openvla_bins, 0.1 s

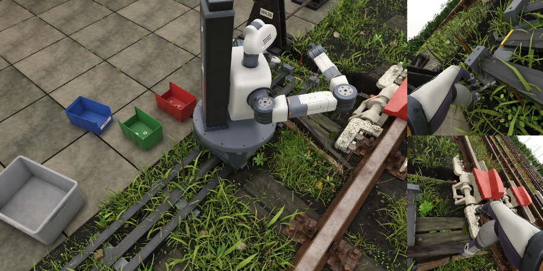R 664 -310 1782, 1 63 77, 99 -13 9, 96, tips 15 -12 123, 21 106 124, 4 106 125, -13 107 122, -28 104 102. L 522 -478 2385, 11 60 80, -90 39 -17, 4, tips 15 -37 124, 24 -56 125, 6 -57 125, -10 -40 59, -21 -40 54. Base. Camera 1560, -1 -63 -77

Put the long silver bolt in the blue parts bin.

128 128 128 128 128 128 255 128 128 128 128 128 128 128 128 128 128 128 128 128 128 128 128 128 128 128 128 128 0 128 128 128 128 128 128 128 128 128 128 128 128 128 128 128 128 128 128
